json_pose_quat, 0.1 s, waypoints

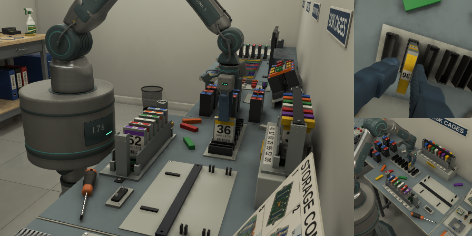R 581 157 965, 0 0 -100, -27 96 0, 21. Base. Camera 1017 -831 1343, -50 79 -34, 84 54 2
{"arm": {"position": [0.581, 0.157, 0.965], "rotation": [0.000, -0.134, 0.991, -0.001], "gripper": 0.021}, "base": [0.000, 0.000, 0.000]}

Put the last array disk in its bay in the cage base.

{"arm": {"position": [0.582, 0.155, 0.947], "rotation": [-0.003, -0.136, 0.991, 0.000], "gripper": 0.000}}
